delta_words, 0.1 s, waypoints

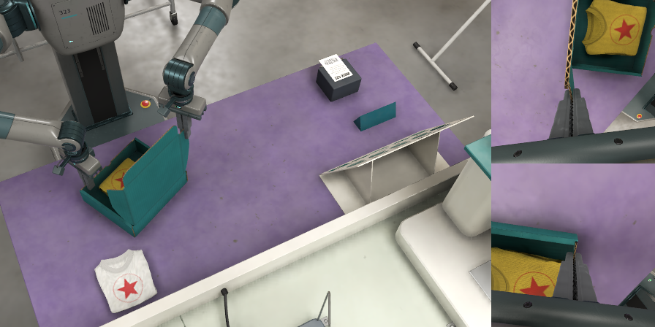R -456 1614 974, 0 100 0, -81 0 59, 3. L -145 1438 1052, 1 100 -1, -93 1 36, 2. Base. Camera 1669, 2 84 55, 100 -2 0

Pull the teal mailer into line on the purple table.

R left 3 away 34 cw 6 close 3 L right 0 ccw 1 close 2 B500499500
